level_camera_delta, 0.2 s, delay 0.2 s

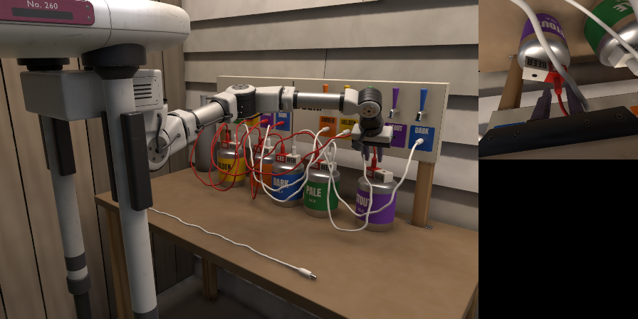R 424 309 1125, 29 83 48, -85 0 53, 28. Base. Camera 539, 0 27 96, 100 1 0

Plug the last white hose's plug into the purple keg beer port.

R454420459485488505500
